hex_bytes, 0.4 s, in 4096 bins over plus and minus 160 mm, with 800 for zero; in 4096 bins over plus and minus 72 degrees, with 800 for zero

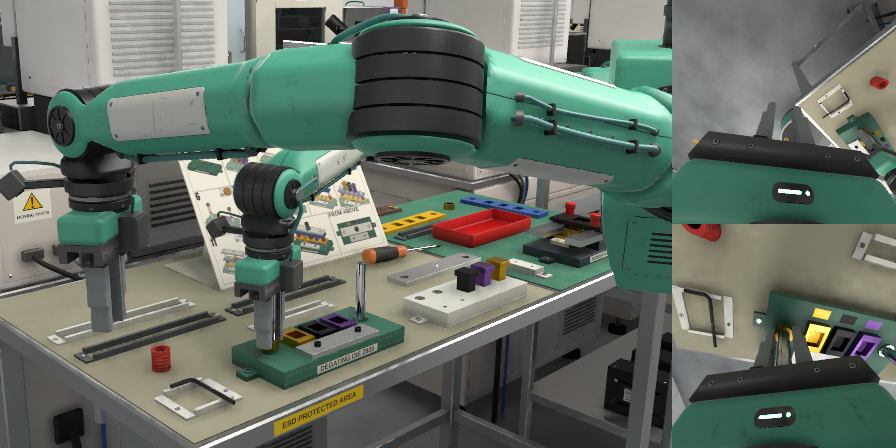R -87 472 1115, 0 100 0, 40 0 92, 24. L -240 343 862, 1 100 -1, 16 1 99, 24. Base. Camera 522, 0 27 96, 100 -1 0

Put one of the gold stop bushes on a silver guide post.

8028018047FF7FC800AE7800800800800800800C77800800800
